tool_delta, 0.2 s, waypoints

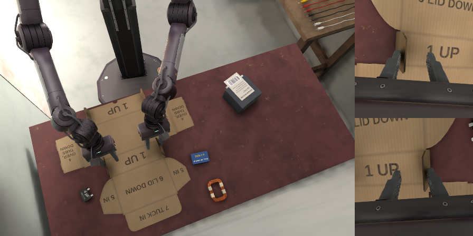R -224 1081 220, 23 93 -28, -92 12 -38, 44. L -54 1080 288, -2 93 -38, -91 -17 -37, 44. Base. Camera 1975, 3 94 35, 100 -3 0

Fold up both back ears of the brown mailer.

R496475511506500502499 L496517508484500494499 B500500500
